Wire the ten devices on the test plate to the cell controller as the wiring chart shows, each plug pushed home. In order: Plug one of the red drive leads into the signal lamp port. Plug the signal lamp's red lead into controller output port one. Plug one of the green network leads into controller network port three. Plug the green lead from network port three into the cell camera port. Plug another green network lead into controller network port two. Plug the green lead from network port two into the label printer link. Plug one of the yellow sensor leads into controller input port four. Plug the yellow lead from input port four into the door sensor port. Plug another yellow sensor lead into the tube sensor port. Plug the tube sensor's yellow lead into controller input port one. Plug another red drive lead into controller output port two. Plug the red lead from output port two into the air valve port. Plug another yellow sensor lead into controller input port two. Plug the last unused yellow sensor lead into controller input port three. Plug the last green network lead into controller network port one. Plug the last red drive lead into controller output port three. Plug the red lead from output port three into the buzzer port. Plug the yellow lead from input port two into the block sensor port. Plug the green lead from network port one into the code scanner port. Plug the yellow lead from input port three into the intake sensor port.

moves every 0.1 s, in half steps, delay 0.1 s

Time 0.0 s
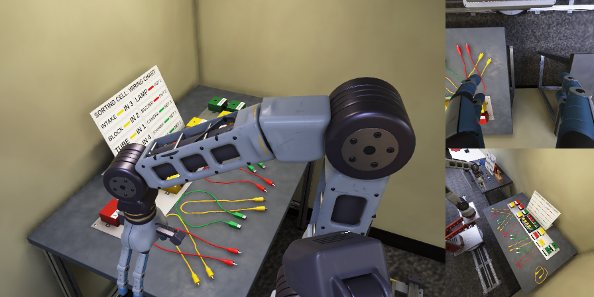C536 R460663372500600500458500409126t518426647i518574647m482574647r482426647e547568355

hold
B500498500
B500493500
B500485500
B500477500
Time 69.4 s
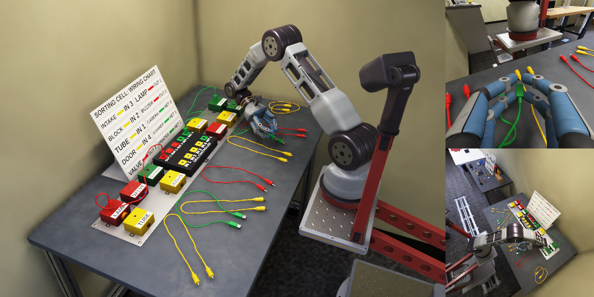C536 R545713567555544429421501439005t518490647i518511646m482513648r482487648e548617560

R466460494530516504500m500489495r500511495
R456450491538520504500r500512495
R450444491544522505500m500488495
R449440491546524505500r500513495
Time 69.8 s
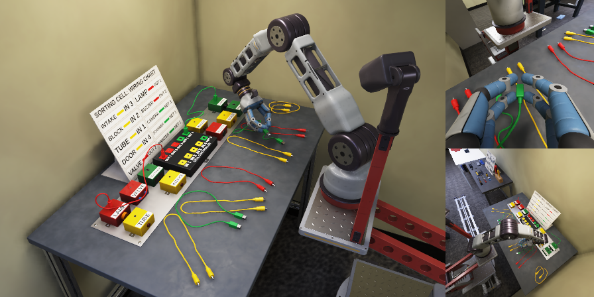C536 R537704566545562435413512452005t518490647i518511646m482513647r482487647e552606552

R447440490546524505500m500487495
R447444490546524507500r500513494
R443446490546524507500m500486494r500514494
R441454490544524507500
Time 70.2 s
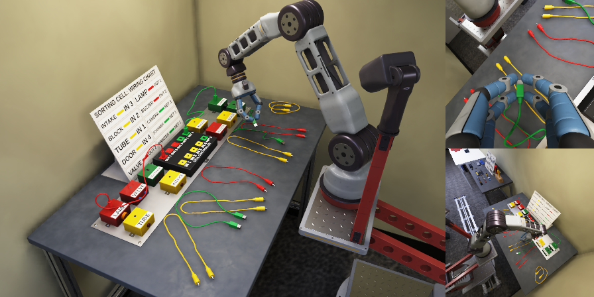C536 R524692564531583454406521474005t518490647i518511646m482513647r482487647e557591536

R437466490544524507500m500485494r500514494
R430480491546524507500r500515494
R424492491546524505500m500484494
R420502491544524505500r500515493
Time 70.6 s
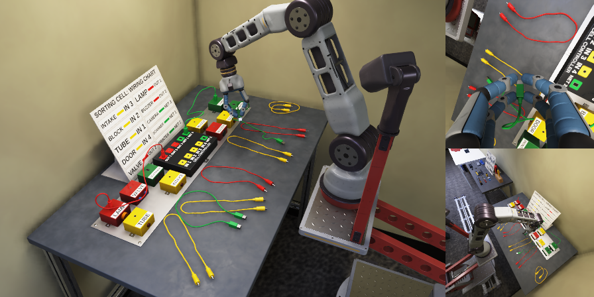C536 R509686563522596480402522500005t518490647i518511646m482513647r482488647e560583523

R418506493546524507500m500483493r500516493
R418506495546524507500
R418506493546524507500r500517493
R418510493544522507500m500482493
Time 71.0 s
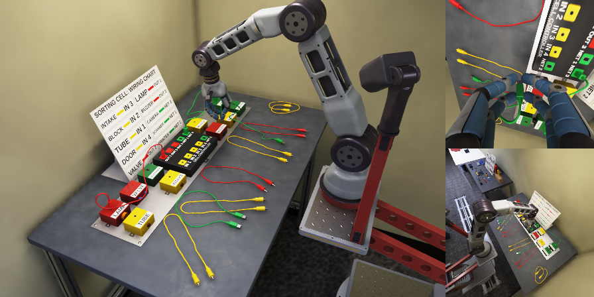C536 R492687562517598510404514524005t518490647i518511646m482513647r482488647e555583515

R424514493542520507500m500482492
R438526496534518504500m500481492
R456538497526514504500r500518492
R474546500514508503500
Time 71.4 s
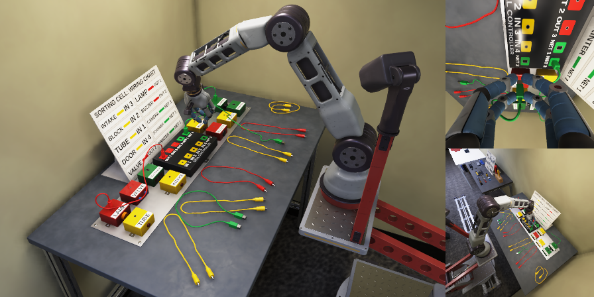C536 R477692562517592534408502540005t518490647i518511646m482513647r482487647e544588511

R490546499506502500500m500480491r500519491
R498536500502500500500
R500524500r500520491
Rm500479490
